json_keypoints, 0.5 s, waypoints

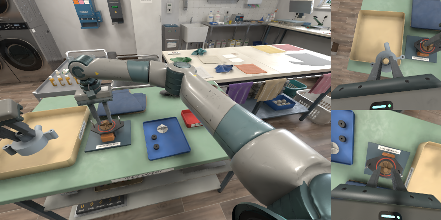R 669 27 110, 0 0 -100, 14 99 0, 38. L 600 266 202, 41 2 -91, 5 -100 0, 29. Base. Head -25 40. Camera 134 -35 558, 69 -33 -64, -43 -90 0
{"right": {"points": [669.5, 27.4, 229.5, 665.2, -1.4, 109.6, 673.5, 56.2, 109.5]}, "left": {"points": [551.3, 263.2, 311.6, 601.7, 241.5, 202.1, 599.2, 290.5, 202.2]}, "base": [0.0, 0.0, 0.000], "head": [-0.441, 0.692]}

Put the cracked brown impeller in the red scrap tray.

{"right": {"points": [669.5, 27.4, 223.5, 667.9, 17.4, 103.6, 670.8, 37.4, 103.5]}, "left": {"points": [550.6, 264.1, 311.2, 600.9, 247.3, 201.8, 599.0, 286.3, 201.9]}, "base": [-0.1, -0.3, 0.000]}
